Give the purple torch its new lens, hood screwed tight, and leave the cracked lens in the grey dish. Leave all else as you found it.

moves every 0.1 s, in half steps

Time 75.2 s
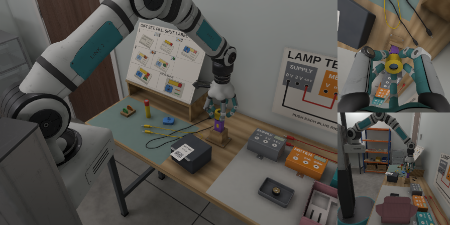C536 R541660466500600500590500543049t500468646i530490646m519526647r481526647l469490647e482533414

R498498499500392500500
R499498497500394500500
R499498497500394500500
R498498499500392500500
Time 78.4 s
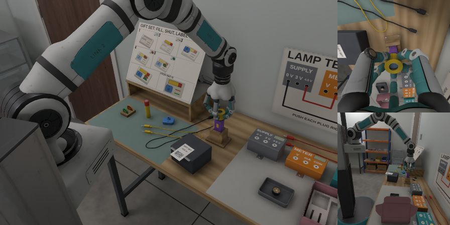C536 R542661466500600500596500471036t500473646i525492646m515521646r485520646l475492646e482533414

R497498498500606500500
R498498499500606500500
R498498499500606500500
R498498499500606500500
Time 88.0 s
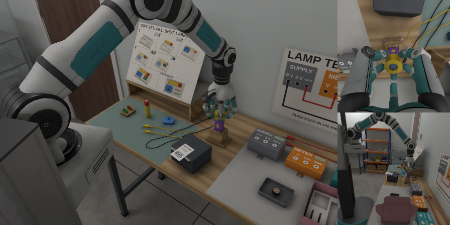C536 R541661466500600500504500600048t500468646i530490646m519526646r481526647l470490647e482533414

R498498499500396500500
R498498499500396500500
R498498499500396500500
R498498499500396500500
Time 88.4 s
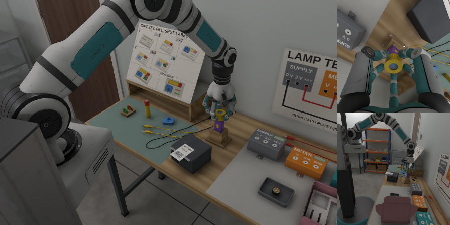C536 R541661466500600500434500575048t500468646i530490646m519526646r481526647l470490647e482533415

R498498499500396500500r500499500l501500500
R498498499500404500500t500504500i496501500m498497500r503496500l505501500
R499498497500414500500l505502500
R499498497501444498500t500504500i496502500r503496500l505502500
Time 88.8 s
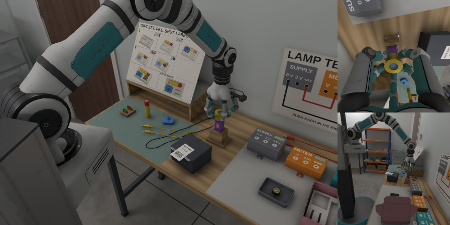C536 R541661466500600500401500514043t500471646i528491646m518524646r483523647l473491647e482534415

R498498499501478498500t500504500i496502500m498497500r503496500l505502500
R498498499500496500500t500504500i496502500m498497500r501500500l501500499
Rt500499500i500499500m497497500l500500499
R497498498500502500500t500503498i494502497m497496498r504494497l507503497
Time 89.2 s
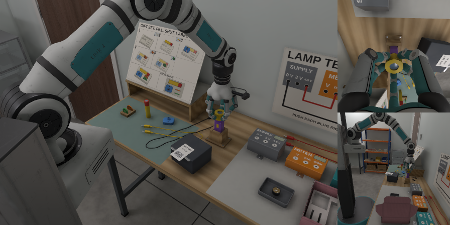C536 R541661466500600500400500504039t500473647i526492647m516523647r484523647l474491647e482534415

R497498498500522500500t500509496i486504493m492489494r510486493l516506493
R498498499500550500500t500513494i483506491m491487492r511484491l519507491
R499498497500578500500i483506492m490487492
R499498497500596500500t500512495i482507491m489487492r511484491l519506491
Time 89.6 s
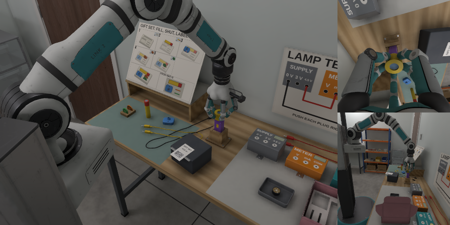C536 R541661466500600500407500536036t500474646i525491646m516521646r485521646l476492646e482534415

R499496497500604500500t500514494i480507489m487485490r512482489l521506489
R498496499500606500500t500515492i478508487m486483488r513480487l523507487
R498498499500606500500t500516492i477508487m485482488r514480487l524507487
R498498499500606500500
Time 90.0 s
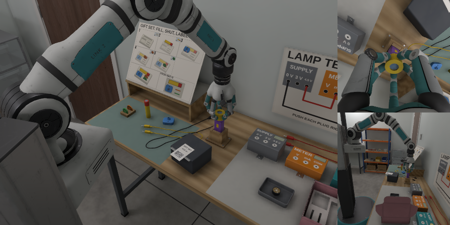C536 R541661466500600500458500591036t500475646i525492646m516521646r485521646l476492646e482534415

R497498498500606500500r514480487
R497498498500606500500
R498498499500606500500
R498498499500606500500
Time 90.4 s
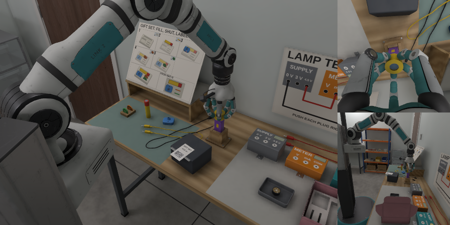C536 R541662466500600500534500594036t500475646i525492646m516521646r485521646l476492646e482534415

R498496499500606500500
R498496499500606500500
R498496499500606500500
R498498499500606500500
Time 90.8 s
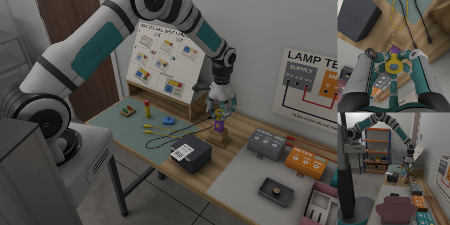C536 R541662466500600500590500543036t500475646i525492646m516521646r485521646l476492646e482534415

R498498499500608500500
R497498498502608501500
R497498498503606499500
R499498497500606500500
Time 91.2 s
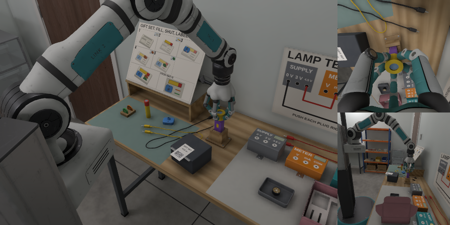C536 R541662466500600500594500466036t500475646i525492646m516521646r485521646l476492646e482533415

R498496499500606500500i478509488m484483488
R498496499500606500500
R498496499500606500500
R498498499500606500500
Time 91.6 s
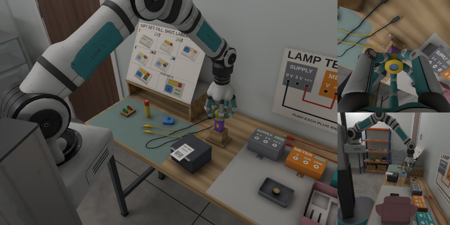C536 R541662466500600500544500410036t500475646i525492646m516521646r485521646l476492646e482534415

R498498499501594498500
R498498499501578498500i479511488m482484487r511478487l524503487
R499498497500550500500i481516488m479486487r507475487l525496488
Ri483520489m477489488r503473487l527491488
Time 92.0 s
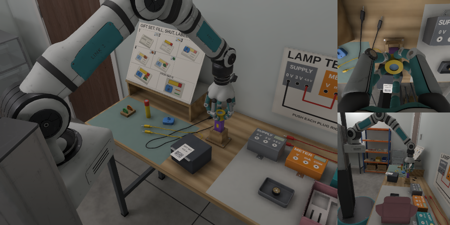C536 R541662466500600500493500400036t500475646i521485645m521516645r492525646l475501646e482534415

Ri485524488m475491488r501472487l527488487
Ri486525488m475492488r500471487l528486487
Ri486526488m474492488r499470487l528485487
hold
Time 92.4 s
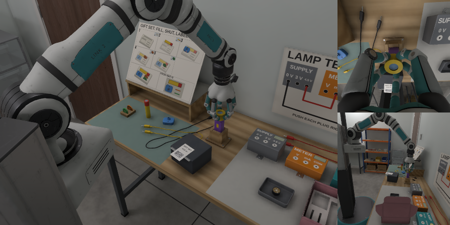C536 R541662466500600500491500400035t500474646i524491646m518518645r491523646l475498646e482534415

Rt500510495i487509493m488492493r502482492l519495492
R498496499t500502499i497500499m498498499r501498499l504501499
Rt500500499i499498500m501500500r501501500l500502500
Rt500500499i500499500m501501500r500501500l499501500
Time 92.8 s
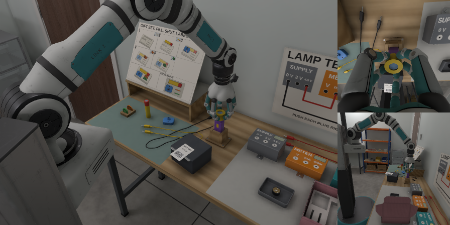C536 R541662466500600500489500401038t500472646i525489646m520518645r491525646l473499647e482534415

Rt500500499r499501500
Rt500499500i500500499l500499499
Rt500496500i503499499m502503499r497503499l497498499
Rt500491501i509498500m503509501r491506500l491493500
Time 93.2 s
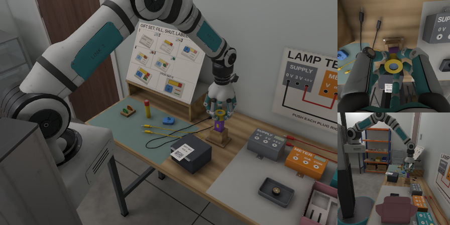C536 R541661466500600500488500401043t500469646i527488646m521520645r489527646l471498646e482534415

Rt500489501i512498500m505514501r488507501l488490500
Rt500488501i513498501m505514502r488508501l488490501
R498498499t500489500i512498501m506512501r490508501l490493500
Rt500489500i511498500m506511500r491508500l490495500
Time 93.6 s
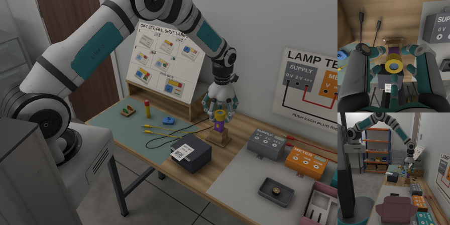C536 R541661466500600500488500401072t500455647i541486647m527535647r476536647l458487647e482534415

Rt500490500i511497500m506510500r492508500l490496500
Rm504506500
Rm502503500l496498500
hold
Rr499501500
